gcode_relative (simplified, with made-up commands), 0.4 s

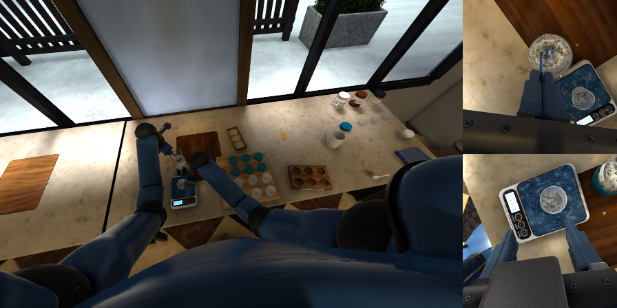R 461 139 159, 7 41 -91, 98 -18 0, 66. L 625 219 199, 22 -8 -97, -72 -69 -11, 6. Base. Head -10 57. Camera 99 -13 922, 53 -10 -84, -18 -98 0

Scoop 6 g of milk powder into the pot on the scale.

T2 G91 G1 X-11.2 Y13.3 Z13.4 A-9.4 B-8.0 C0.6 S0.0
